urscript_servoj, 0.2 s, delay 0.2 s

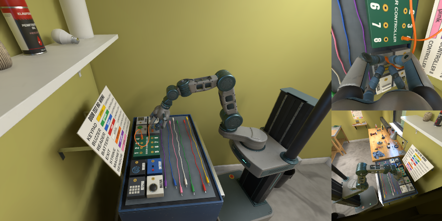R joints 34 -19 12 99 -3 44 43, 670 -196 1049, 42 -6 -90, 51 -80 30, 21, tips 0 -20 158, 20 0 157, 0 20 157, -21 0 158. Torso joints 595. Base. Camera 771 561 1676, -19 -81 -55, -97 23 -1
servoj([0.5864, -0.3382, 0.2173, 1.7200, -0.0571, 0.7630, 0.7531])
rq_move(221)
set_thumb([0.000, -0.020, 0.158])
set_index([0.020, 0.000, 0.157])
set_middle([0.000, 0.020, 0.157])
set_ring([-0.021, 0.000, 0.158])
set_torso([0.595])
set_base([0.000, 0.000, 0.0000])

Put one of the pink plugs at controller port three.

servoj([0.4326, -0.3406, 0.0694, 1.7286, 0.0603, 1.0110, 1.2037])
rq_move(222)
set_thumb([0.000, -0.019, 0.157])
set_index([0.020, 0.000, 0.158])
set_ring([-0.020, 0.000, 0.158])
set_base([0.000, 0.000, 0.0001])
